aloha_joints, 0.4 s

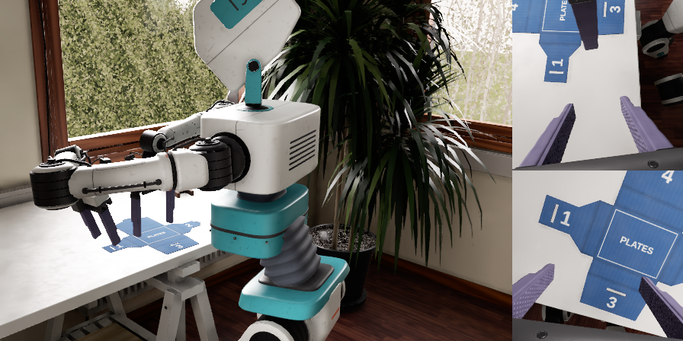R joints 88 22 -97 102 -95 83 -93, 420 -51 68, 2 0 -100, -12 -99 0, 128. L joints 85 48 -92 102 -78 70 -47, 447 130 91, -5 -38 -93, -99 14 0, 68. Torso joints 294. Base. Camera -539 1219 695, 42 -86 -28, -89 -45 2
[1.479, 0.837, -1.602, 1.782, -1.367, 1.213, -0.827, 0.53, 1.533, 0.391, -1.692, 1.784, -1.657, 1.441, -1.615, 1.00, 0.294, 0.000, 0.000, 0.000]

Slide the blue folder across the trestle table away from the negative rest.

[1.492, 0.655, -1.645, 1.653, -1.450, 1.254, -0.806, 0.53, 1.552, 0.618, -1.706, 1.806, -1.721, 1.417, -1.703, 1.00, 0.294, 0.000, 0.000, 0.000]
